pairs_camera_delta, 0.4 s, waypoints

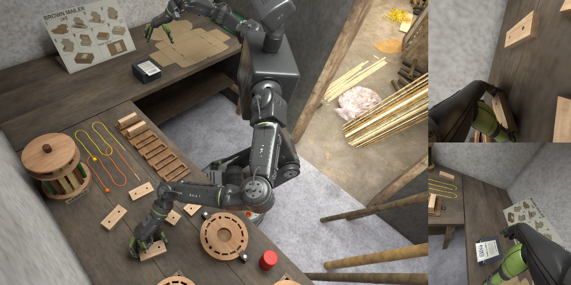R -262 -496 1315, -9 63 78, -100 -4 -9, 96, tips 15 -12 123, 21 106 124, 4 106 125, -13 107 122, -28 104 102. L -221 365 942, 14 92 37, 90 -27 34, 90, tips 15 7 124, 24 -101 126, 7 -95 125, -10 -40 62, -21 -39 57. Base. Camera 1001, 9 -63 -77

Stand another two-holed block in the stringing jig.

R: position x=+0 y=+0 z=+0 rotation rx=+0.0 ry=-0.1 rz=+0.0 | L: position x=+1 y=-45 z=-26 rotation rx=-0.2 ry=-0.9 rz=-0.1 grip=-15 thumb thumb_x=+1 thumb_y=-24 thumb_z=+3 index index_x=+0 index_y=+9 index_z=+2 middle middle_x=-1 middle_y=+10 middle_z=+0 ring ring_x=+0 ring_y=+0 ring_z=-4 little little_x=+0 little_y=+0 little_z=-3 | base forward=+0 left=+0 turn_left=+0.0
